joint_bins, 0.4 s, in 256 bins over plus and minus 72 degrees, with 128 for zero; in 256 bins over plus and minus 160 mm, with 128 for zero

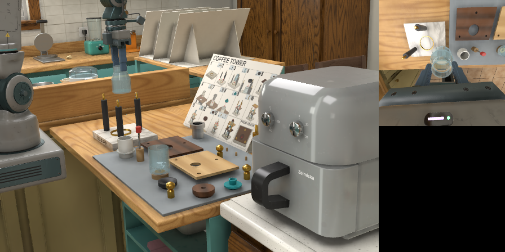R joints -34 2 -24 116 1 61 6, 431 72 1169, 0 0 -100, 6 -100 0, 45. Torso joints 598. Base. Camera -154 -1482 1422, 46 85 -27, 87 -48 -5

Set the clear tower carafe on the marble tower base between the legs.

114 138 125 127 132 120 121 81 127 128 128 128
